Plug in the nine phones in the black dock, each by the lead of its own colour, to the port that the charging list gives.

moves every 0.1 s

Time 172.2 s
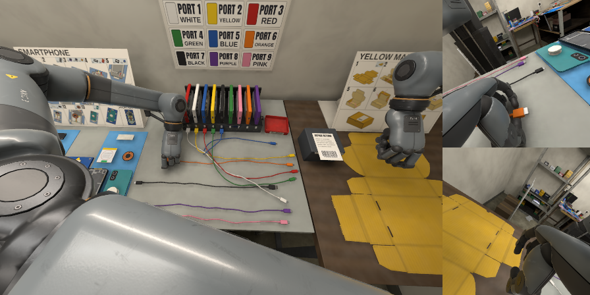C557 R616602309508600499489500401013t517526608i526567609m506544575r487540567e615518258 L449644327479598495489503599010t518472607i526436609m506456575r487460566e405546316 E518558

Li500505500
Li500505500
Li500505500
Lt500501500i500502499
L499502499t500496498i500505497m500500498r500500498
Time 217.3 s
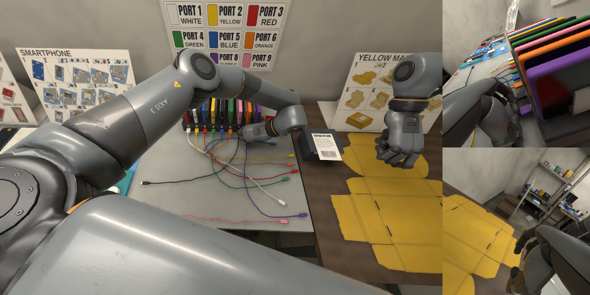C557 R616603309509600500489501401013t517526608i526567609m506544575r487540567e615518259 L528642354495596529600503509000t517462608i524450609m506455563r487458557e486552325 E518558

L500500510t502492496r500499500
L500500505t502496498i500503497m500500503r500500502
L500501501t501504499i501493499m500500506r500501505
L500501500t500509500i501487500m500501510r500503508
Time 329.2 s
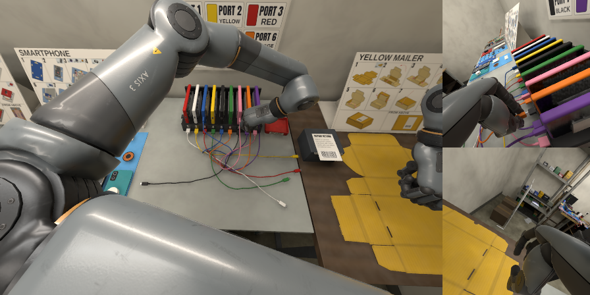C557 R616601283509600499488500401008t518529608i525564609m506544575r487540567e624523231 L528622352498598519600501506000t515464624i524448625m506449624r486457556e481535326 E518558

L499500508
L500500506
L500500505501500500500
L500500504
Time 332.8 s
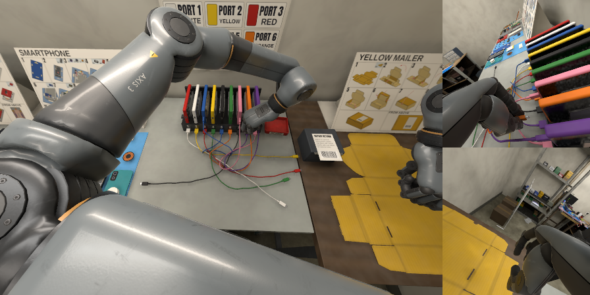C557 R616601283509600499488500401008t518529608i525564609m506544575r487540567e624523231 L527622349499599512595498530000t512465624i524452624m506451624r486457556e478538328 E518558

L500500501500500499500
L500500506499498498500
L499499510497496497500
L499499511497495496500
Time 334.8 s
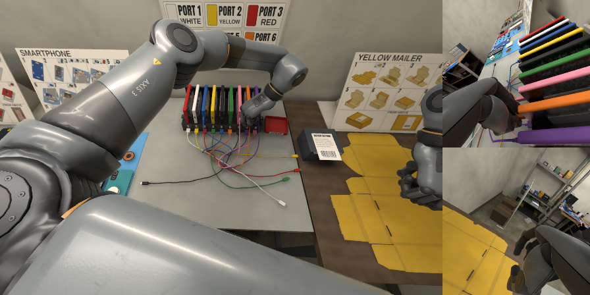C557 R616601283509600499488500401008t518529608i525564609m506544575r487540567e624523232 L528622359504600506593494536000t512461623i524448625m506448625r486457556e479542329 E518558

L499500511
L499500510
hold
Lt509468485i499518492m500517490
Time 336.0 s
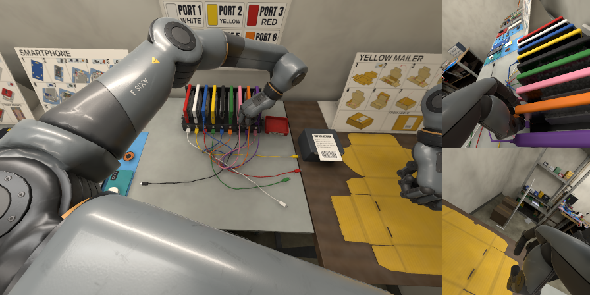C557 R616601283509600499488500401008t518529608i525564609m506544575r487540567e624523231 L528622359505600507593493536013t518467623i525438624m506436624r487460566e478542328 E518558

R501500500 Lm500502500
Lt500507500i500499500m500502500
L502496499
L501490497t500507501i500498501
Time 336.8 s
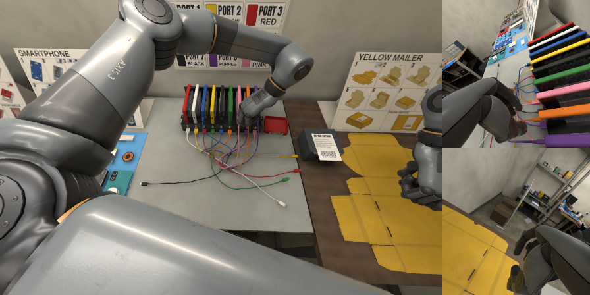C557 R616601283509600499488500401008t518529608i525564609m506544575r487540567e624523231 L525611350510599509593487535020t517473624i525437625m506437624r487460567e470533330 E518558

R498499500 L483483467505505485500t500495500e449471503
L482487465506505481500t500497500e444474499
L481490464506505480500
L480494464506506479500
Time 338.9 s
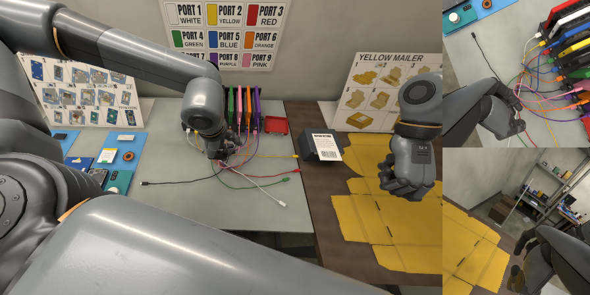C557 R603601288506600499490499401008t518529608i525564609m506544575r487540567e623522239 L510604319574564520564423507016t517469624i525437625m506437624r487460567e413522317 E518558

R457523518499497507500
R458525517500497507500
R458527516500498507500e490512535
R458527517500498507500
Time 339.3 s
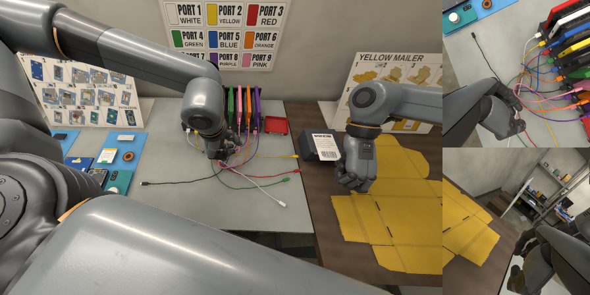C557 R584612296497600497494497400008t518529608i525564609m506544575r487540567e619527255 L510604319574564520564424507016t517469624i525437625m506437624r487460567e413522317 E518558

R459528517500497507500
R461530516500497507500
R464533515500498507500
R467535514500499506500
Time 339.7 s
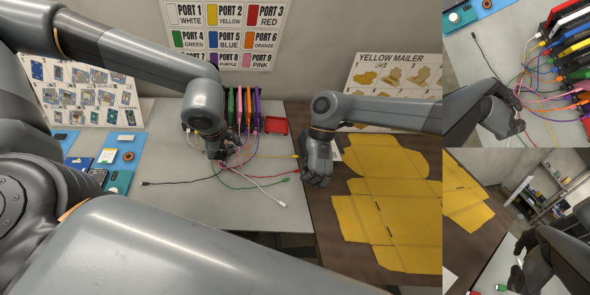C557 R566625303487599495498495400008t518529608i525564609m506544575r487540567e613537270 L510604319574564520564424507016t517469624i525437625m506437624r487460567e413522317 E518558

R475533510
R484528506
R492521503501500501500
R497514501
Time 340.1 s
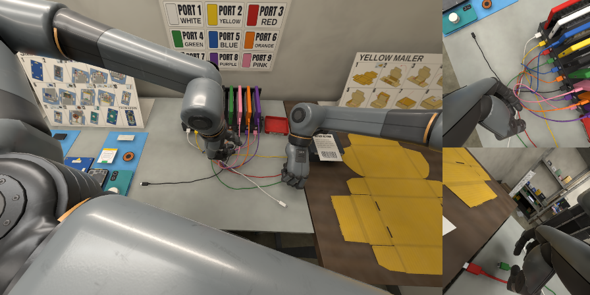C557 R559636306485599495498495400008t518529608i525564609m506544575r487540567e607545277 L510604318574564520564423507016t517469624i525437625m506437624r487460567e413522317 E518558

hold
R501502500
R500500500
hold
R500500500
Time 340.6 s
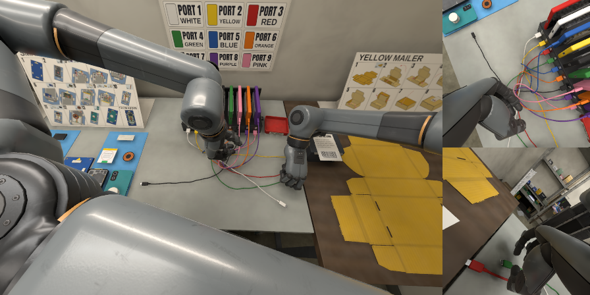C557 R558639306484599496498495400008t518529608i525564609m506544575r487540567e607546277 L510604319574564520564423507016t517469624i525437625m506437624r487460567e413522317 E518558

R502503500
R503506501
R503510501e497504504
R503513502e496505504
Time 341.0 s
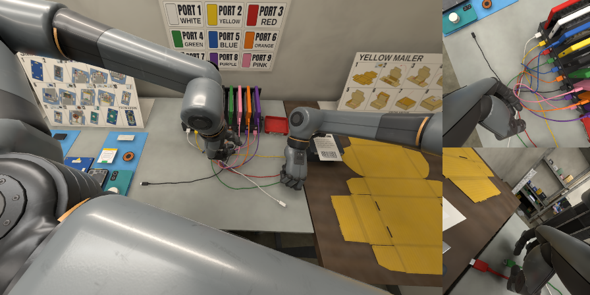C557 R559641306484599495498495400008t518529608i525564609m506544575r487540567e607547277 L510604319574564520564423507016t517469624i525437625m506437624r487460567e413522317 E518558

R502510502
R501507500
hold
hold
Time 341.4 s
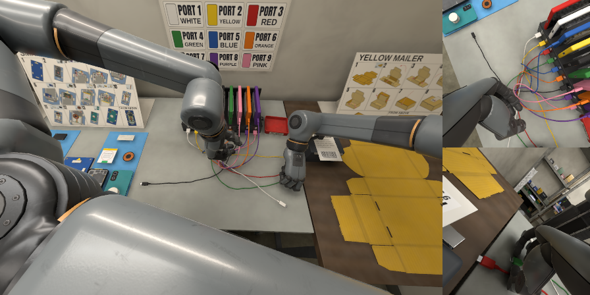C557 R560644307484599496498495400009t517529608i525564609m506544575r487540567e606549278 L510604319574564520564423507016t517469624i525437625m506437624r487460567e413522317 E518558

hold
Rt500505500i500495500
hold
Ri500495500
Ri499495500
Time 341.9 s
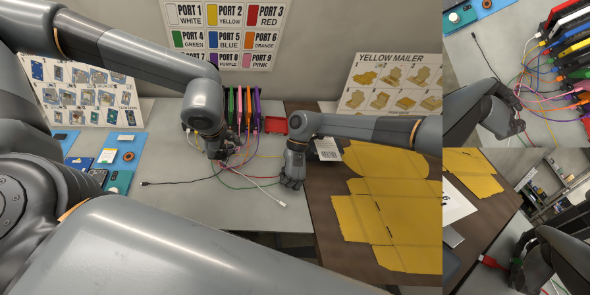C557 R560644307484599496498496400002t517532608i525559609m506544575r487540567e606549278 L510604319574564520564423507016t517469624i525437625m506437624r487460567e413522317 E518558

Rt500502500i499495500
Rt500498500i500499500
Rt501504498i500495497m500500499r500500499
Rt501509496i499491495m500500497r500500497
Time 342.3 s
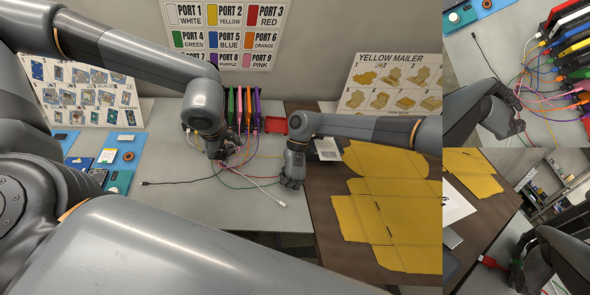C557 R560644307484599496498495400002t517532607i525556609m506544574r487540566e606549278 L510604319574564520564423507016t517469624i525437625m506437624r487460567e413522317 E518558

Rt502512495i499489494
Rm500500497r500500497
Rm500500497r500500497
R500501500m500500497r500500497
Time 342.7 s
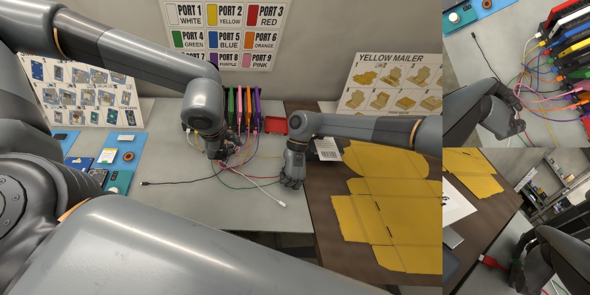C557 R560644307484599496498495400001t517533607i525556609m506544571r487540562e606549278 L510604319574564520564423507016t517469624i525437625m506437624r487460567e413522317 E518558

Rm500500497r500500497
Rm500500497r500500497
hold
R500499500m500500497r500501498
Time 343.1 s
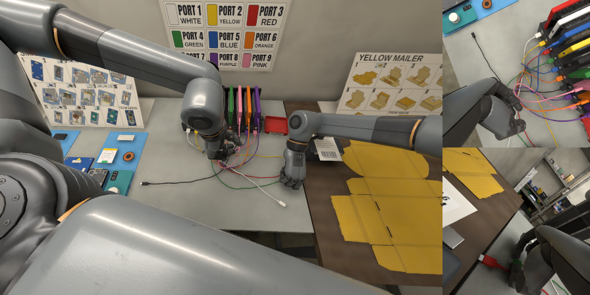C557 R560644307484599496498495400001t517533607i525556609m506544567r487540559e606549278 L510604319574564520564423507016t517469624i525437625m506437624r487460567e413522317 E518558

R500497500
R499491500
R499484500i499490494m500501498r500501499
R498479501501498501500
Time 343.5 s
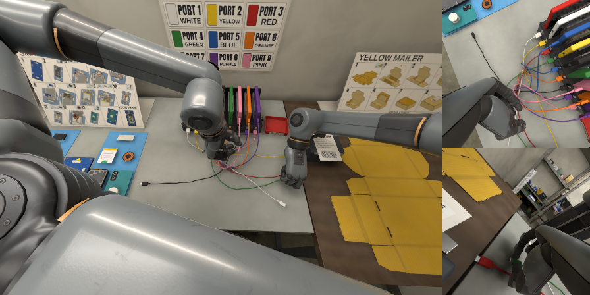C557 R560641307484599496498495400001t517533607i525556609m506544564r487541557e607547277 L510604319574564520564423507016t517469624i525437625m506437624r487460567e413522317 E518558

R496477501502493504500t501510496r500501499
R494477502504488507500r500501499
R493477503506483509500
R491478503507480511500
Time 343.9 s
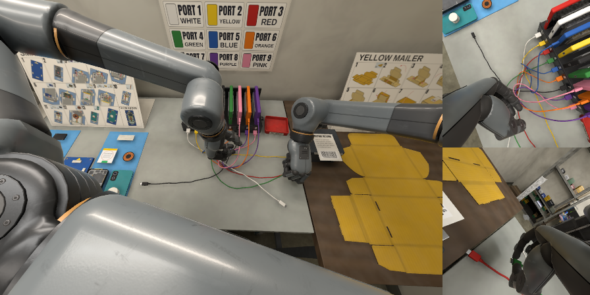C557 R557632308477597498512501401001t517533608i525556609m506545563r486543556e609541275 L510604319574564520564423507016t517469624i525437625m506437624r487460567e413522317 E518558

R489479504507480511500
R487481504507480511500
R485483505507480511500
R484484506507480511500
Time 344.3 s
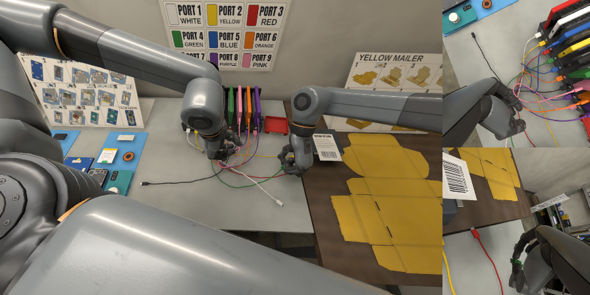C557 R551622310460592499543518411001t516533608i525556609m506545563r486543556e610538274 L510604319574564520564423507016t517469624i525437625m506437624r487460567e413522317 E518558

R483485506507480511500e498493501
R482487507508480511500e498493501
R481488507508480512500
R481489508507480512500
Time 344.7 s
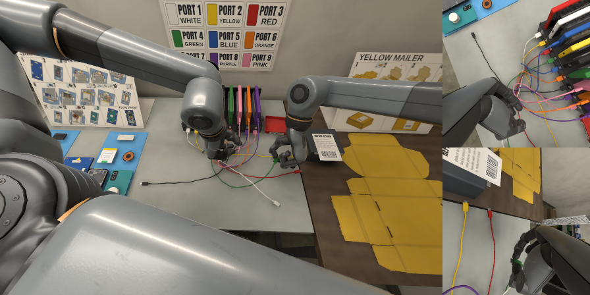C557 R543616313445584495562536431001t516533608i525556609m506545563r486543556e609535274 L510604319574564520564423507016t517469624i525437625m506437624r487460567e413522317 E518558

R480491509507480511500
R479493509508480511500
R479495510508480511500 L500500500500500501500
R479497511507481511500 L501500500
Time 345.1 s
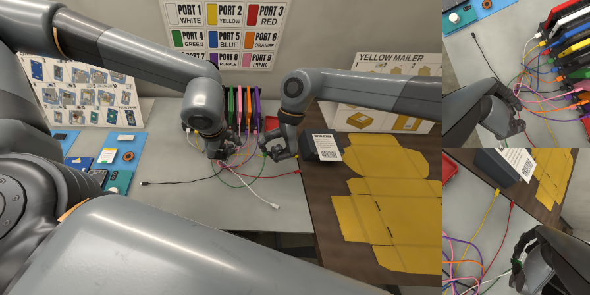C557 R533612316435575485572554457001t516533608i525556609m506545563r486543556e607537277 L510604319574564520564424507016t517469624i525437625m506437624r487460567e413522317 E518558

R479498512507483510500 L502500501500500501500
R479500513506486508500 L503501502500500502500
R480501513504491505500 L503501502500500502500
R482502512502495503500 L502501501500500502500
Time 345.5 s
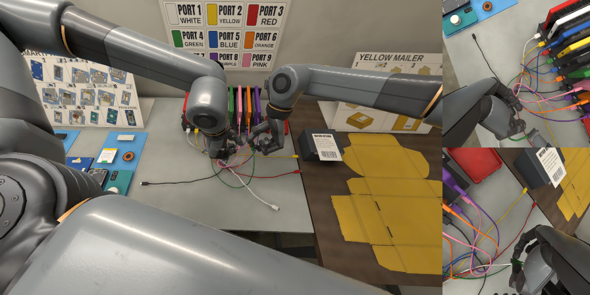C557 R524612321431568476572565477001t516533608i525556609m506545563r486543556e602540281 L511605319572566520566425507016t517469624i525437625m506437624r487460567e415522319 E518558

R485502510 L501500500500500502500
R490502507 L501500500
R494501505 L501500501500500501500
R497500503
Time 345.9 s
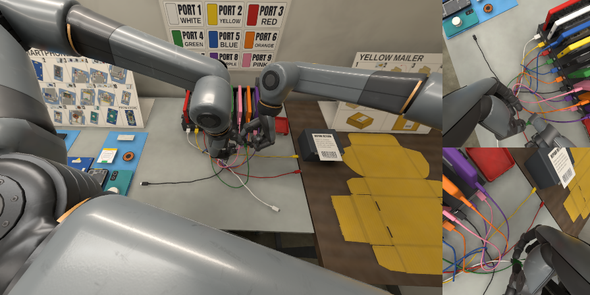C557 R520613325430567475572566478001t516533608i525556609m506545563r486543556e598541285 L512605319571568520568427507016t517469624i525437625m506437624r487460567e417522320 E518558

hold
hold
hold
Rt503510496 L502502501
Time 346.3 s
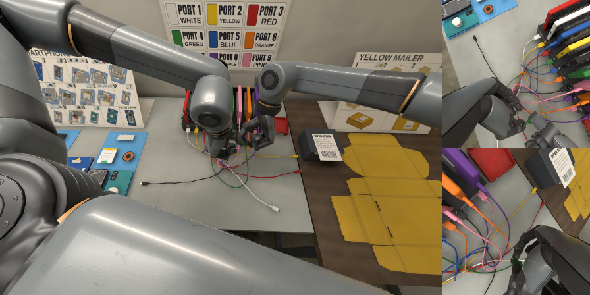C557 R519613325430567476572566478001t516533608i525556609m506545563r486543556e598541285 L512605320571568520568427507016t517469624i525437625m506437624r487460567e417522320 E518558

L505504502501501500500
L509508504e513499507
L511510506502501500500e516500508
R500501500 L512510507
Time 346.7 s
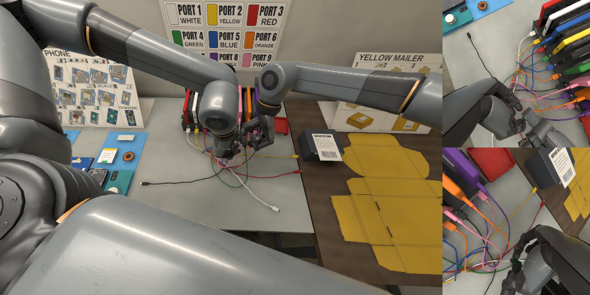C557 R519613325430567476572566478001t517533608i525556609m506545563r486543556e598541285 L515608321571567520568427505016t517469624i525437625m506437624r487460567e422522323 E518558

L510509506
L507506505
L504503503
L502501501
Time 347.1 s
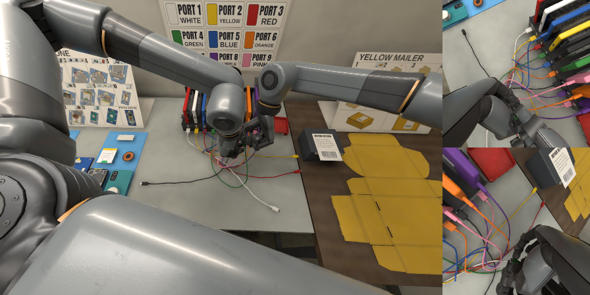C557 R519613325430567476572566478001t517533608i525556609m506545563r486543556e598541285 L518611324571567521568427505015t517469624i525437625m506437624r487460567e426524325 E518558

hold
hold
Lt500497500i500504500m500502500
Lt500495500i499506500m500504500
Lt500495500i499506500m500504500
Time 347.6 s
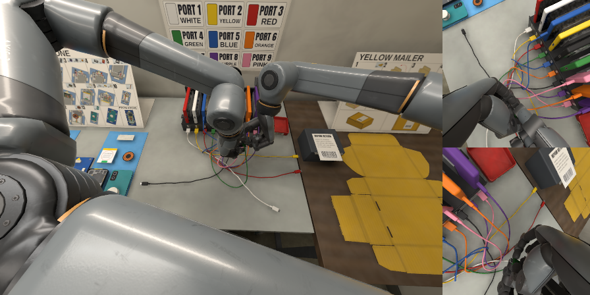C557 R519613325430567476572566478001t517533608i525556609m506545563r486543556e598541285 L519611324571567521568427505009t517466624i525441625m506440624r487460567e426524325 E518558

Lt500495500i499507500m500505501
Lt500500499i500502499m500505500
Lm500505500
L500500500t500498499i500504498m500501499
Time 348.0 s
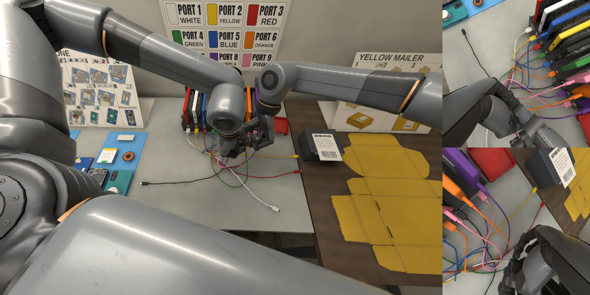C557 R519613325430567476572566478001t517533608i525556609m506545563r486543556e598541285 L519611324571567521568427505005t517465623i524443625m506445625r487460567e426524325 E518558

Lt501491498i499508498m500502498r500500499
Lt502486496i499510497m500504497r500500497
Lt502483495i499512497m500507497
Lr500500497
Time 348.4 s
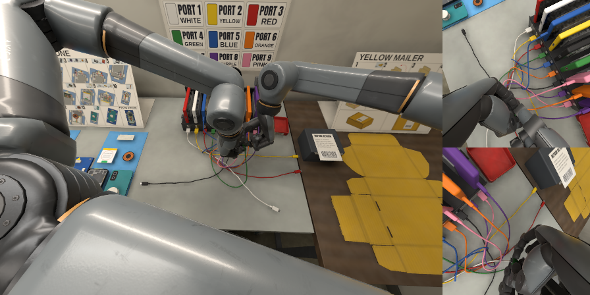C557 R519613325430568476572566478001t518533608i525556609m506545563r486543556e598541285 L519611324571567521568427505001t516462623i524444626m506446624r487460564e426524325 E518558

Rt501508497i499493496 Lt501490497i499509497m500503499r500500497
Rt500503499i500497499 Lt502489497m500503499r500500497
Rt500499500i500501500 Lm500504498r500500497
Rt500498500 Lr500500497
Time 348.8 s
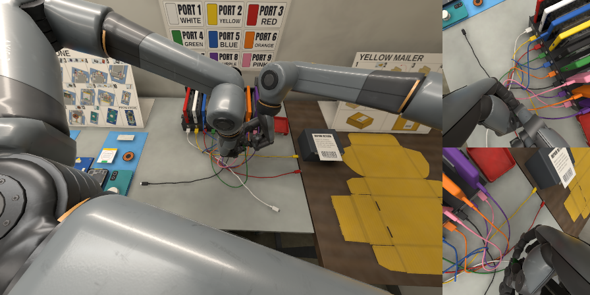C557 R519613325430567476572566478002t518532608i525556610m506545563r486543556e598541285 L518611324571567521568427505001t516463624i524444626m506446624r487460560e426524325 E518558

Rt500498500i500502500
Rt500497500i500503500 Li499510497r500499498
Rt500495500i501507500m500499502r500499502
Rt500495500m500499505r500499505
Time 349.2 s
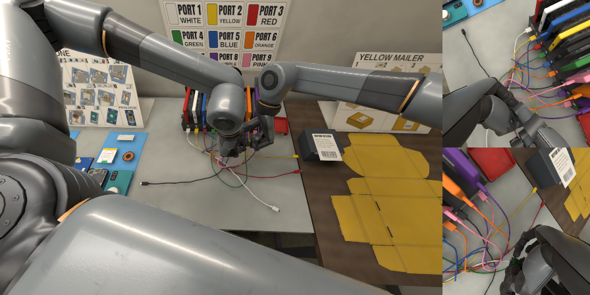C557 R519613325430567476572566478008t518528608i525562609m506545564r487542557e598541285 L519611324571567521568427504001t516463624i524445626m506446624r487459558e426524325 E518558

Rt499498500m500500506r500497506 Lt502488496r500499499
Rt499502500m500500506r500498506
Rm500500506r500499505
Rm500499505r500500504
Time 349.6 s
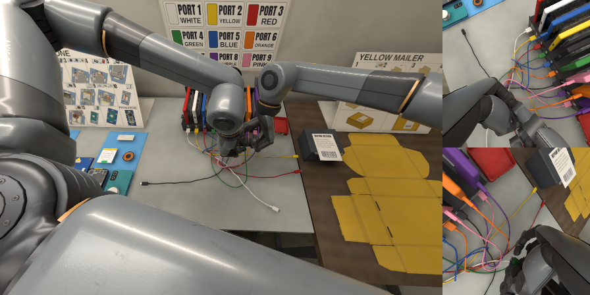C557 R519613325430567476572566478009t517528608i525564610m506544572r487540565e598541285 L519611324571567521568427505001t516463624i524445626m506446624r487458557e426524325 E518558

Rm500500502
Rm500500503
hold
Rt501501499m500500503
hold
R500500500 Lt502486495i499511496m500506498
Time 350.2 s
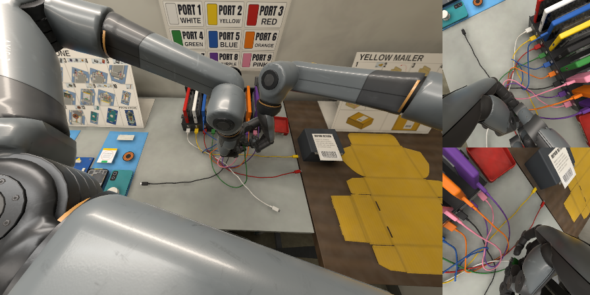C557 R519613325430567476572566478008t518529607i525564610m506544575r487540566e598541285 L518611324571567521568427505001t516462623i524445626m506446624r487458557e426524325 E518558

R501499501 Lt503479492i499514494m500509496
R503497502 Lt503477491i499515494m500510495
R508494504 Li499515494
R513491505t499500500m500500499
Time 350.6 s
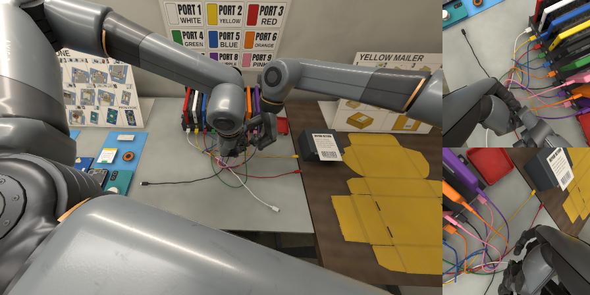C557 R522611327430567476572566478008t518530607i525564610m506544576r487540566e598541284 L519611324571567521568427504000t516462623i524445626m506447624r487458557e426524325 E518558

R517491504e507492494
R519492502499501500500
R519494499498506499500
R520495496496511498500
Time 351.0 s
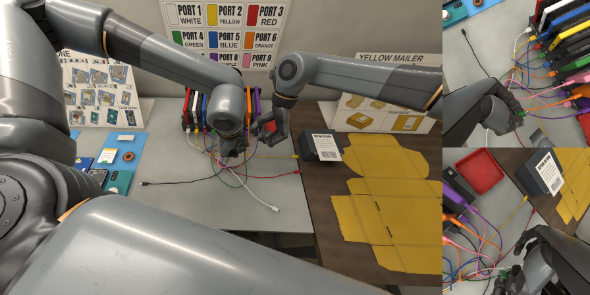C557 R530608327429568479571565473008t517530607i525564610m506544575r487540566e602538281 L519611324571567521568427504000t515462623i524445626m506447624r487458557e426524325 E518558

R519496492493516497500
R518498489491519496500 L500500500500500501500
R516500486491521495500 L499500502500500504500
R513501483491522495500 L498500505499500509500
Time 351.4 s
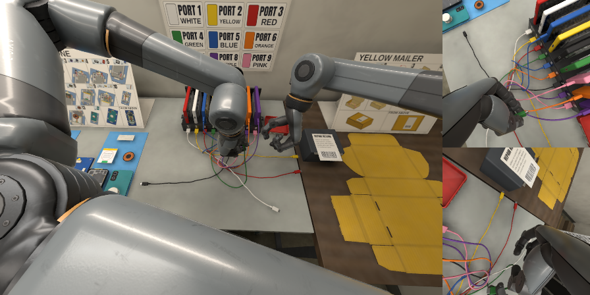C557 R537607322430570491563556445008t517530607i525564610m506544575r487540566e608537276 L518611324568570520571430505000t515462623i524445626m506447624r487458557e427524325 E518558

R510503481490522495500 L496501511499500515500
R507504480490521496500 L496502516499500521500
R506505479491521496500e510496486 L495504519498499524500t504475490i499516494m500510495r500499499
R504506479491521496500 L495506520498499524500t505472488i499518493m500512494
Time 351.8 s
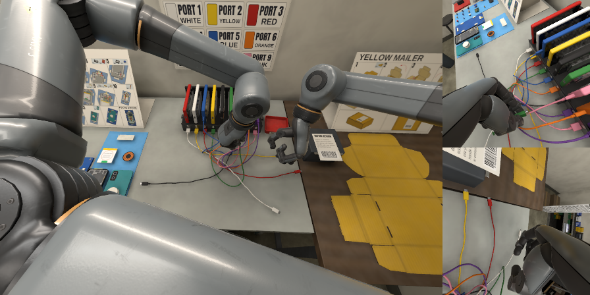C557 R540609314434575504544543421008t517530607i525564610m506544575r487540566e613536270 L515613331543588518589455507000t515462623i524445626m506447624r486457556e439523328 E518558

R503506479491521496500 L495507520499499524500t505474489i499517493m500511494
R502506479490521496500 L495507520499500524500t505472488i498519492m500512494
R501507480490521496500 L497508520499500523500t504475490i499517493m500510495
R501508481491521495500 L498509521499499522500t505472487i498518492m500511494
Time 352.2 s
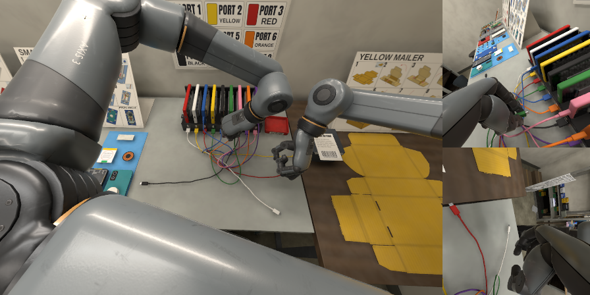C557 R541612306442580513518528406008t517530607i525564610m506544575r487540566e616536264 L512617340509598517599489508000t515461624i524445626m506449623r486457556e456526330 E518558

R501509481491522495500 L497509520499499517500t505469485i498520491m500512493
R501509481491522496500 L497509519500500511500t506468484i498521491
R500509480491521496500 L497508517500500506500t505471487i498520492m500511494
R500509481491521496500 L498506514t505476489i499517493m500509495
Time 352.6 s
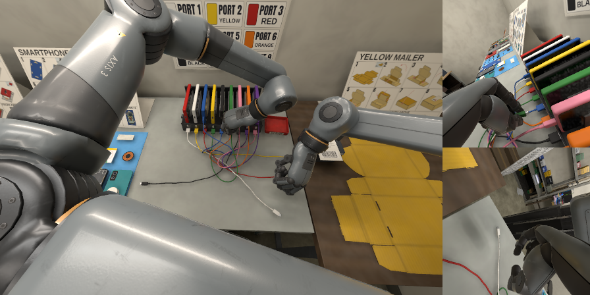C557 R542616297453586519487515402008t517530607i525564610m506544575r487540566e620537258 L511620348494599515600505509000t515461623i524445626m506449623r486457556e466531330 E518558

R500510482491522496500 L499504509t505477491m500508496
R501511482491522496500 L500502505
R501512483491521496500e504500489 L500501502i499517494
R501513484490521496500e503500491 L500500501
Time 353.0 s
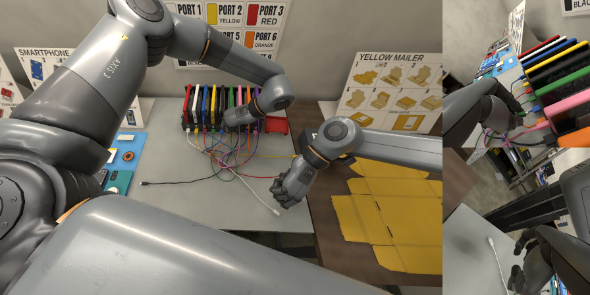C557 R543622290466592520456503410008t517530607i525564610m506544575r487540566e622538252 L510621350494599515600505508000t515461624i524445626m506449624r486457556e466532330 E518558

R500513486491521496500e503502491
R500515486491521496500e503501492
R501516488492519496500e503502493
R500517490493516496500
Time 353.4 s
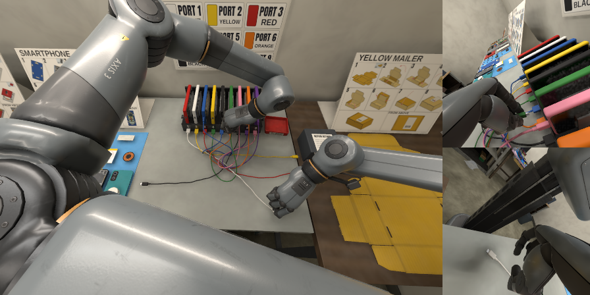C557 R543629284478596516432496427008t517530607i525564610m506544575r487540566e624539249 L511622350494599515600504508000t515462624i524446626m506449623r486457556e466532331 E518558

R500518491495511498500
R500518493498506499500
R501516496
R500513498
